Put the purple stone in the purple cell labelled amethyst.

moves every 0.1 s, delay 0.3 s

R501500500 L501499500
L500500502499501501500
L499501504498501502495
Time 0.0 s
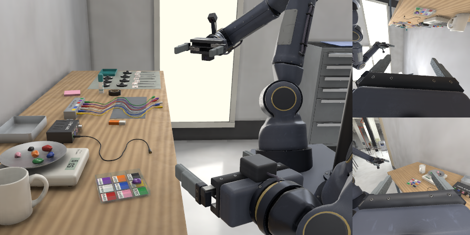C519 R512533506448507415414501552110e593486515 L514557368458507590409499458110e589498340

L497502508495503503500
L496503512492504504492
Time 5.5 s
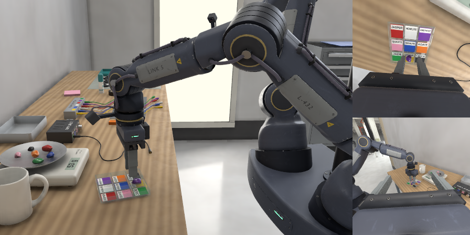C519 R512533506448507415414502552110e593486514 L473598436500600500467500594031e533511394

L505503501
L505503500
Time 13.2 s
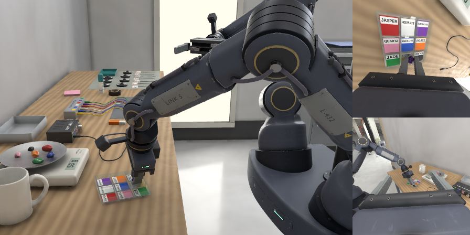C519 R512533506448507415414502552110e593486514 L475603437486591539470459586016e536510372

L502485498
L502487498
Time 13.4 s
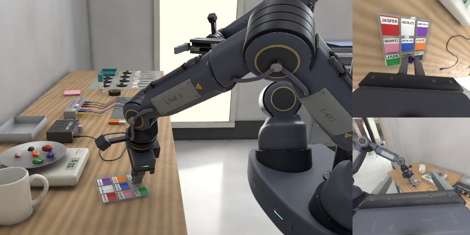C519 R512533506448507415414502552110e593486514 L475603437486591539470459586016e536510372

L502492498
L501495499
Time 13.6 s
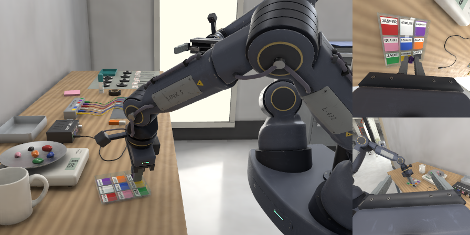C519 R512533506448507415414502552110e593486514 L475600437486591539470459586016e537509372

hold
hold
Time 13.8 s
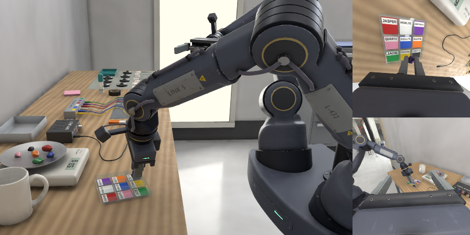C519 R512533506448507415414502552110e593486514 L476598437486591539470459586016e539508371

hold
L498500500
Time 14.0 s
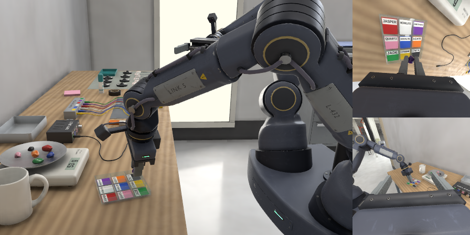C519 R512533506448507415414502552110e593486514 L476597436486591539470459586016e539507371

L493500500
L486499500
L478499501501499500500
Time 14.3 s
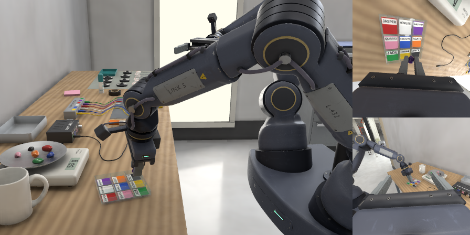C519 R512533506448507415414502552110e593486514 L476597436486591539470459586016e539507371

L473499502
L471499502500499500500
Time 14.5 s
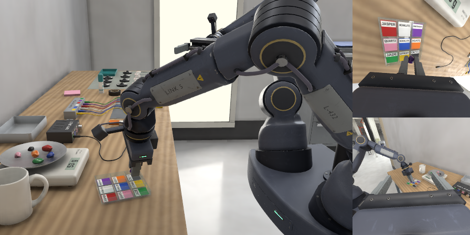C519 R512533506448507415414502552110e593486514 L473597437486591539470459586016e538508372

L471500502
L474501501500499500500
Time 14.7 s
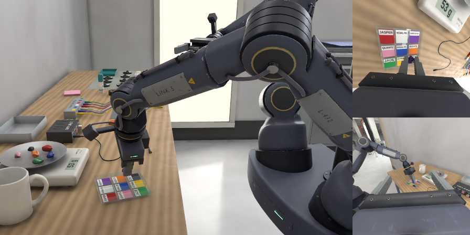C519 R512533506448507415414502552110e593486514 L468597437486591539470458586016e536510373

L483505500
L492510501
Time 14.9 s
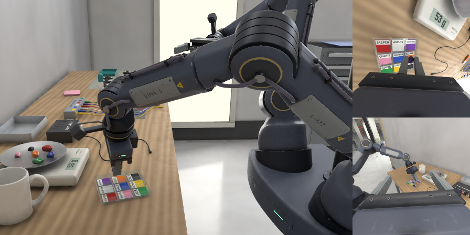C519 R512533506448507415414502552110e593486514 L461597438486591539469459586016e532514375

L497510501
L500508501
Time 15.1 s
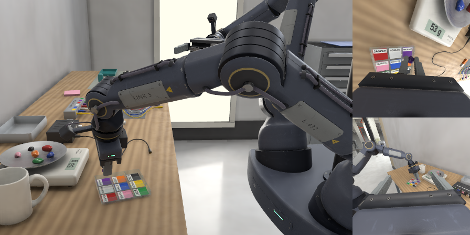C519 R512533506448507415414502552110e593486514 L456598438486591539469459586016e529518377

L500506500
L501505500
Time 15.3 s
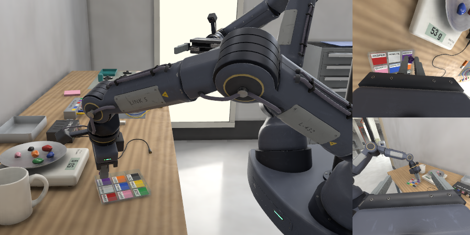C519 R512533506448507415414502552110e593486514 L455600438486591539469459586016e527520378

L501503500
hold
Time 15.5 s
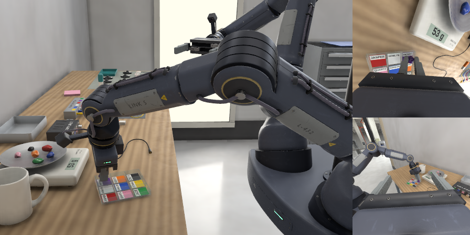C519 R512533506448507415414502552110e593486514 L454602438486591539469459586016e526521379

hold
hold
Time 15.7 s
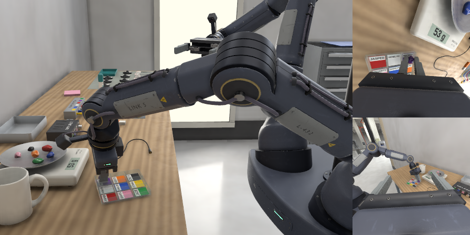C519 R512533506448507415414502552110e593486514 L454603438486591539469459585016e526522379

L501499500500500500506
hold
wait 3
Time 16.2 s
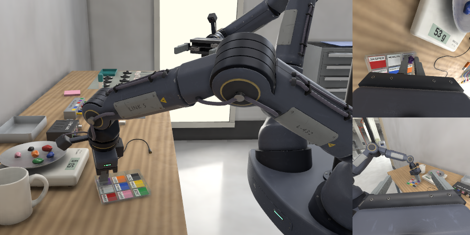C519 R512533506448507415414502552110e593486514 L454603439486591539469459586016e526522379

hold
hold
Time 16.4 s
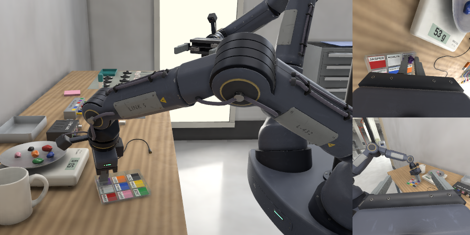C519 R512533506448507415414502552110e593486514 L454603439486591539468459586022e526522379

L501498501
hold
hold
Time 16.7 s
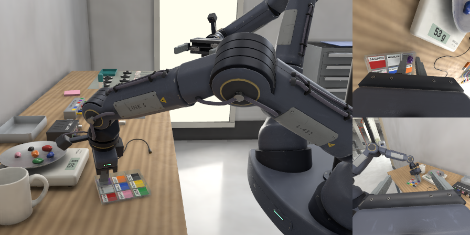C519 R512533506448507415414502552110e593486514 L454603439486591539468459586022e526522379

hold
hold
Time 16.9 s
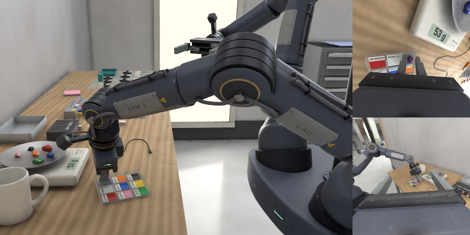C519 R512533506448507415414502552110e593486514 L454603439486591539468459586022e526522379

L501495498
L501490496500500501503e502498494
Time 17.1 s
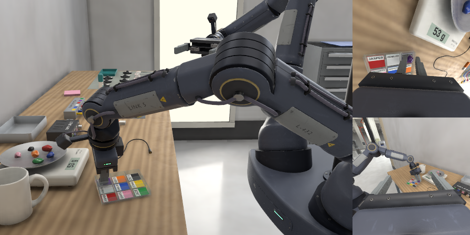C519 R512533506448507415414502552110e593486514 L454603439486591539468459586022e526522379

L502485495
L503481493500500500517
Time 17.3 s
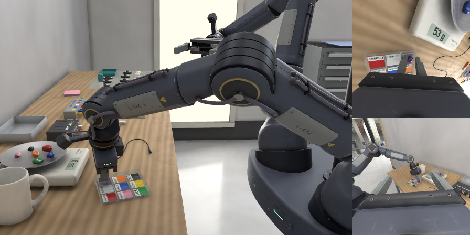C519 R512533506448507415414502552110e593486514 L454603439486591539468459586022e526522379

L503472493
L503466492501500500515
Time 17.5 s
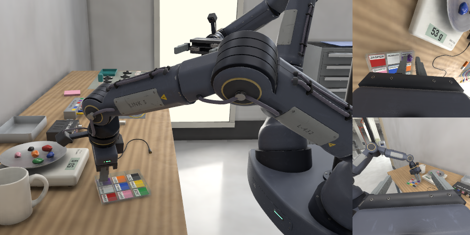C519 R512533506448507415414502552110e593486514 L454600438486591539469459586022e526521378

L504464493
L503468493500500500504
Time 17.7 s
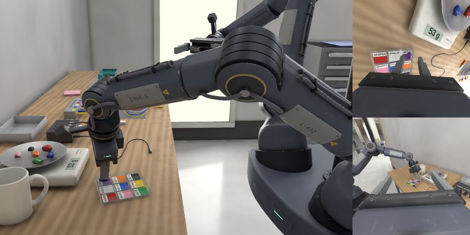C519 R512533506448507415414502552110e593486514 L455596437486591539469459586039e528520377

L502476495
L502486497
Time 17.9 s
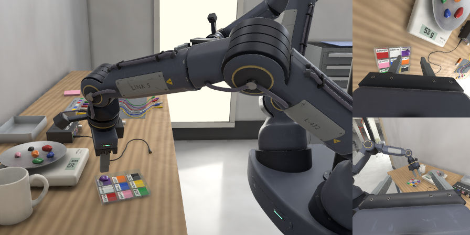C519 R512533506448507415414502552110e593486514 L455588435486591539469458585051e530517376

L502493498
hold
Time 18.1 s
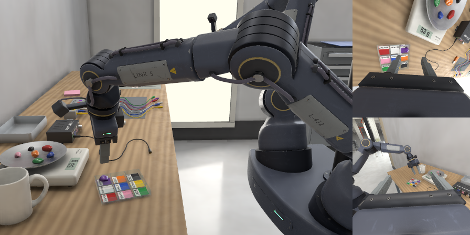C519 R512533506448507415414502552110e593486514 L456581434486591539469458585055e533513375

L501499499
hold
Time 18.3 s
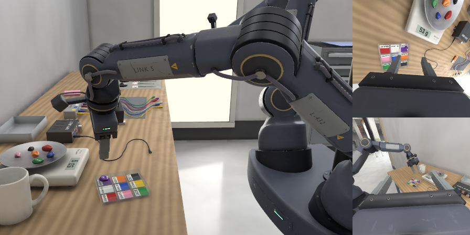C519 R512533506448507415414502552110e593486514 L456580434486591539469458585055e533513375

hold
hold
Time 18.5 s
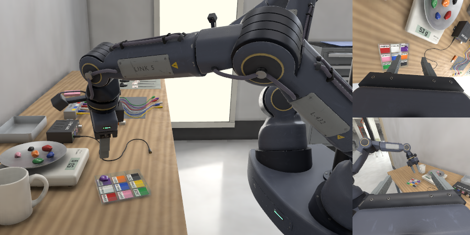C519 R512533506448507415414502552110e593486514 L456579434486591539469458585055e533513375

hold
hold
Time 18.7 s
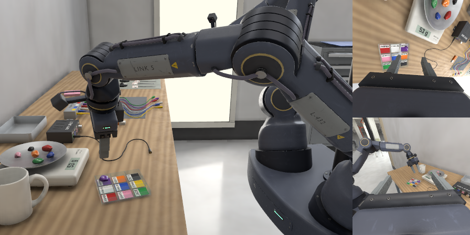C519 R512533506448507415414502552110e593486514 L456579434486591539469458585055e533513375

hold
hold
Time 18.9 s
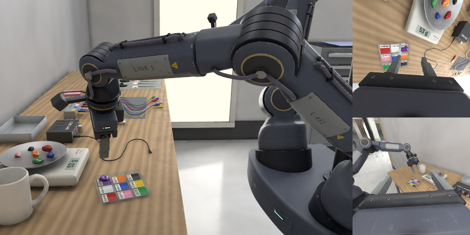C519 R512533506448507415414502552110e593486514 L456579434486591539469458585055e533513375

hold
